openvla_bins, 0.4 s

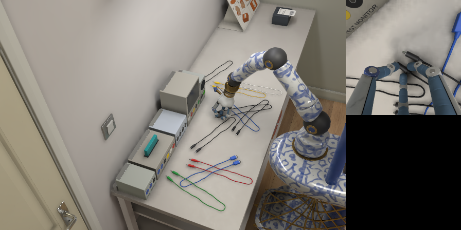R 258 0 2015, -20 71 67, 97 6 23, 20, tips 0 -18 147, 16 9 147, -16 9 147. Base. Camera 2287, -8 -70 -71

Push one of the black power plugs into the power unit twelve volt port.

124 128 127 129 131 125 40 128 128 128 128 128 128 128 128 128 128 128 128
